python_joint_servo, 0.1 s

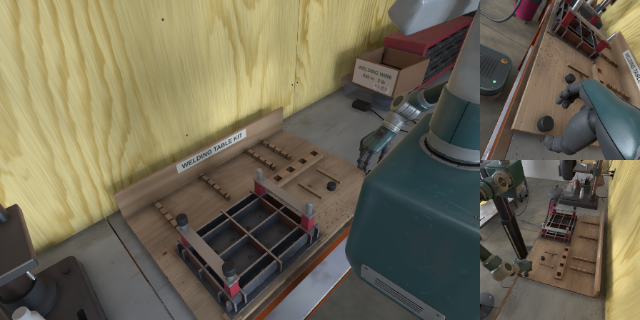R joints 26 98 -72 85 153 -56 -120, 290 -495 69, 1 1 -100, 32 95 1, 56, tips 15 11 125, 23 82 125, 6 83 125, -10 40 66, -21 39 59. Torso joints 795. Base. Camera 25 371 749, 58 -53 -62, -70 -71 -6
arm.servo_j([0.451, 1.712, -1.253, 1.481, 2.662, -0.976, -2.103])
arm.gripper.move(0.056)
arm.move_thumb(0.015, 0.011, 0.125)
arm.move_index(0.023, 0.082, 0.125)
arm.move_middle(0.006, 0.083, 0.125)
arm.move_ring(-0.010, 0.040, 0.066)
arm.move_little(-0.021, 0.039, 0.059)
torso.move(0.795)
base.move(0.000, 0.000, 0.000)

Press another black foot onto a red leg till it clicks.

arm.servo_j([0.450, 1.713, -1.252, 1.485, 2.657, -0.971, -2.099])
arm.move_ring(-0.010, 0.040, 0.065)
